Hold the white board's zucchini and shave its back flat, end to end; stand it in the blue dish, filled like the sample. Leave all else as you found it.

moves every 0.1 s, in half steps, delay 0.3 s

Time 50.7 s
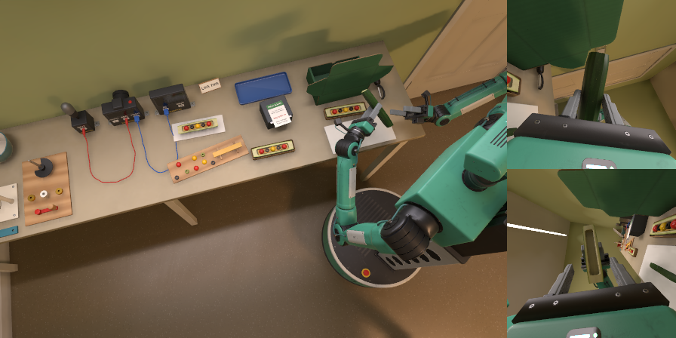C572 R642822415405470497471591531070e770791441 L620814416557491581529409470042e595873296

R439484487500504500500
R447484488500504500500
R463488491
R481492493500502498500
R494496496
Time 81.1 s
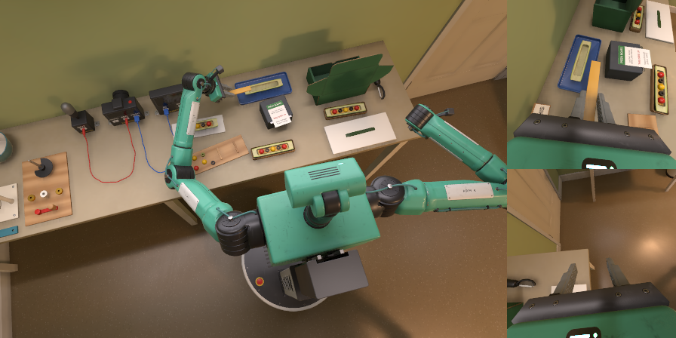C572 R673821394554582518532500405057e703769314 L475831447561576524532504405022e426826349

L562564545496506504500
L553558536496506504500
L534542521498504502500
L519522511500502502500
hold
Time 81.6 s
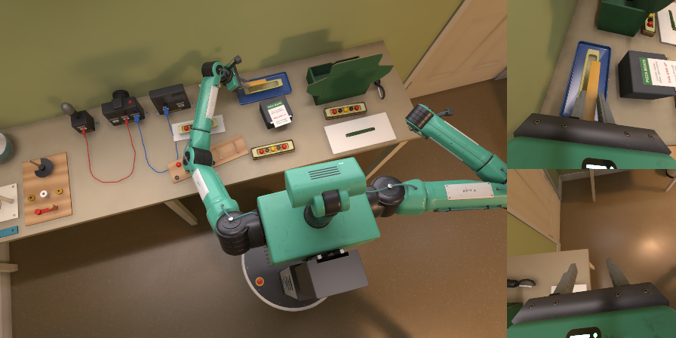C572 R673822394554582518532500405057e703769314 L492846463561577516526500403022e444822363

hold
hold
R498498498
hold
hold
hold
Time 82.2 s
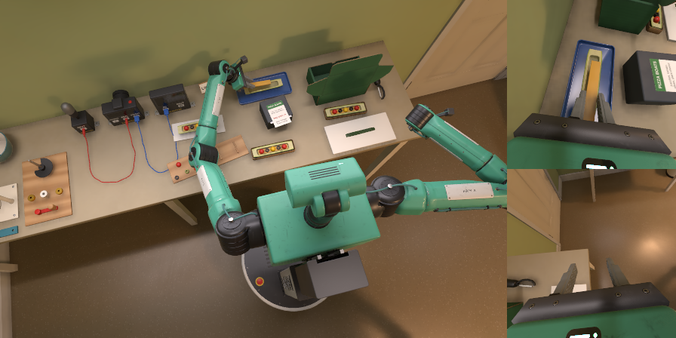C572 R673821394554582518532500405057e703769314 L495849464561578516525500403022e446822364

L498498498
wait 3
L502498498
L508498499
L518500505
L527504508
L527512506
L520518504
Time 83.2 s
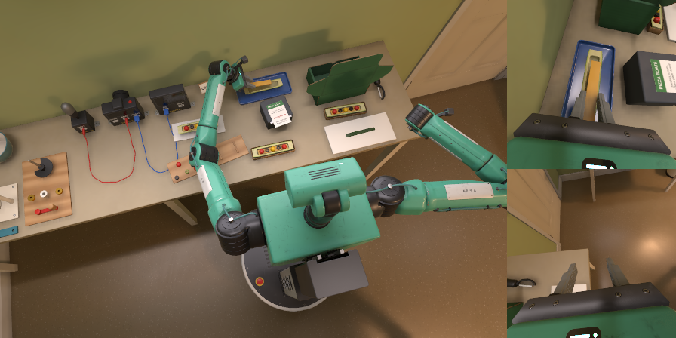C572 R673821394554582518532500405057e703769314 L496850465561578516525500403022e448822365

L512522501500498500500
L504524500
L500522498
L500518498e514510501
L504510498e514506503
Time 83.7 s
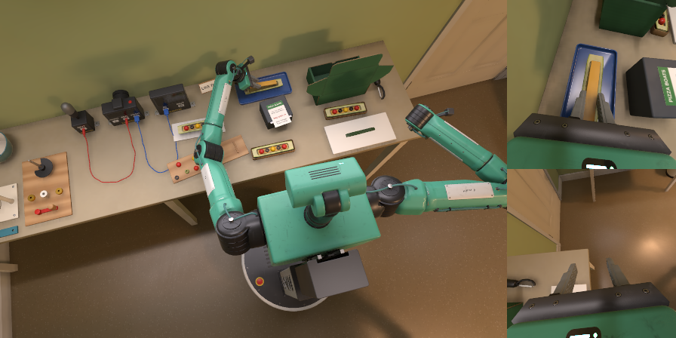C572 R673822394554582518532500405057e703769314 L502855467560578516526500403022e452823366

L508506499
L508500499
L506500500
L504500500
hold
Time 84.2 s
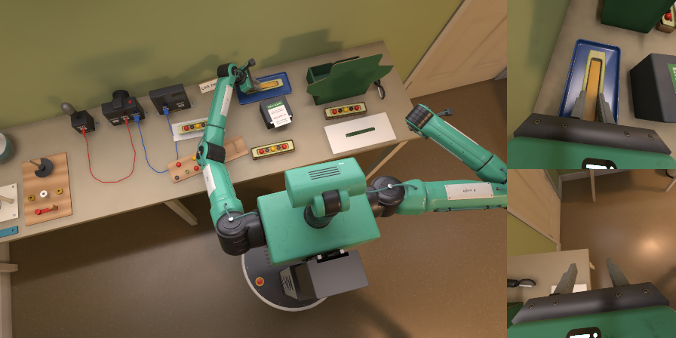C572 R673821394554582518532500405057e703770314 L503858467561578516526500403022e454824366

hold
hold
L500500498500500500511
hold
hold
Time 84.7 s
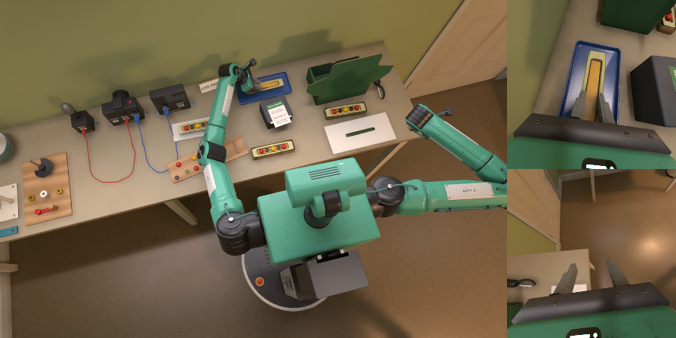C572 R673821394554582518532500405057e703770314 L504858467560578516526500403022e454824367

hold
L498498498
L498492496
L492478495
L479458492
L465448489
L459450487
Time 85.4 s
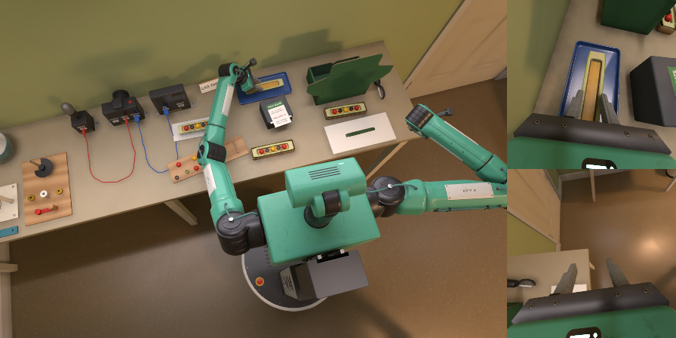C572 R673822394554582518532500405057e703770314 L503857467560578516526500403033e453823366

L463462489
L475478492
L488492495
hold
hold
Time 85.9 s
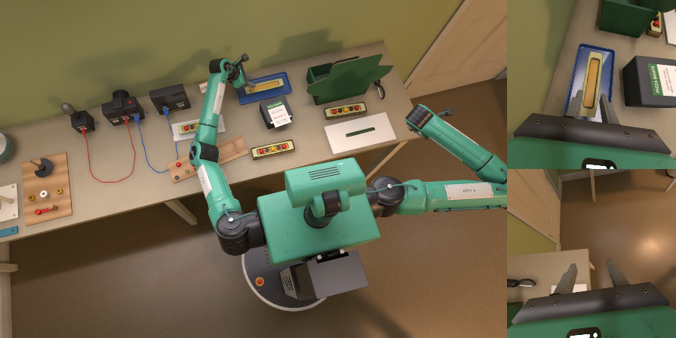C572 R673821394554582518532500405057e703770314 L495846465560578516526500403033e446821365

L495496490
L487494483500498498500
L471488464502498498500
L454482445502498500500e452530456
L440478428502496500500
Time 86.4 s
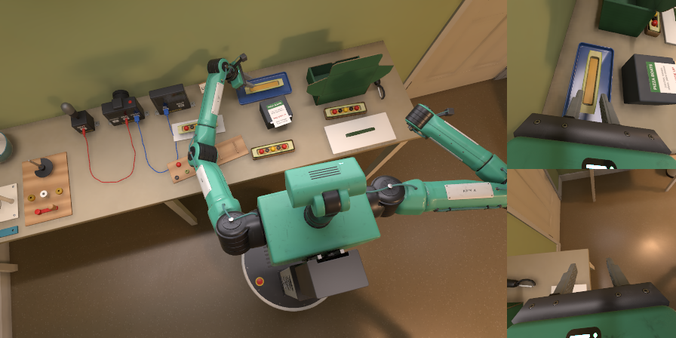C572 R673822394554582518532500405057e703770314 L493846463561578516526500404033e444822364

L433476417502496498500
L431476415504496500500
L431478413504496500500
L431480411504496502500e440518422
L431484411
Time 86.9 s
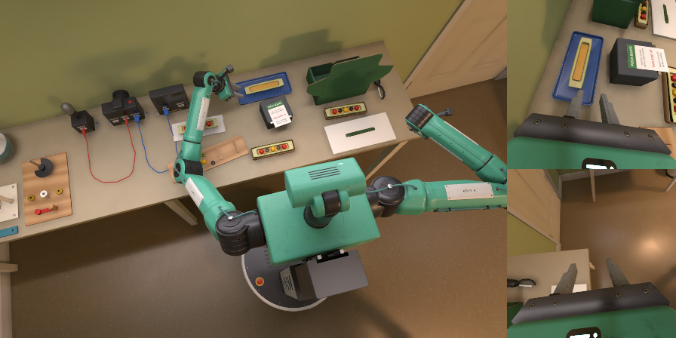C572 R672821394554582518532500405057e703770314 L477840445560577521530503405033e427830347

L433490409502498504500
L435496409502496506500
L440504404500496504500
L444512402500496500500
L446516404498494494500e462502393
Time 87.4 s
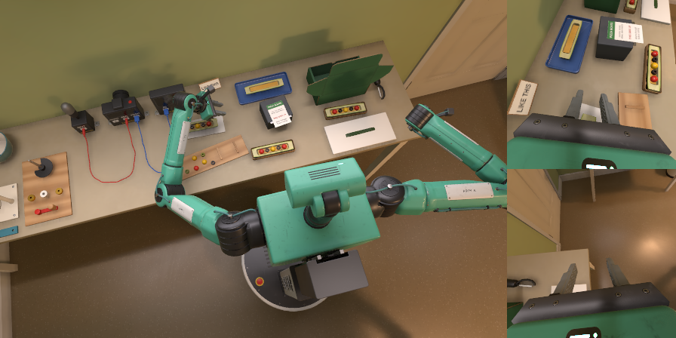C572 R673821394554582518532500405057e703769314 L459837421556578527534507406033e410833323

L448516404495492492500e467498390
L448518404495492488500
L448520404495494486500
L448524404497496488500
L451528408499498490500e491476388
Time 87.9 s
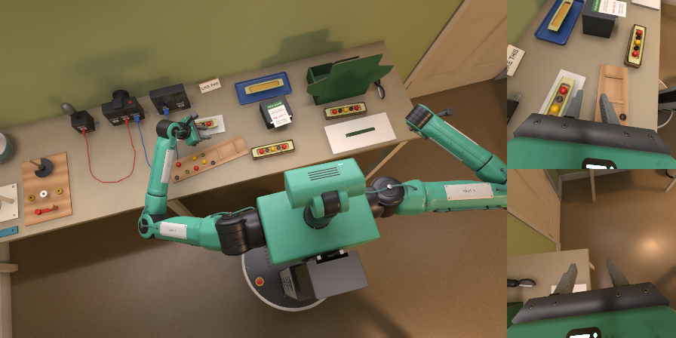C572 R672821394554582518532500405057e703770314 L445841394558576529540504409033e399831292

L455534413499500492500e504484399
L460538423500500494500e513492413
L470534444
L481526465
L493514485500502500500
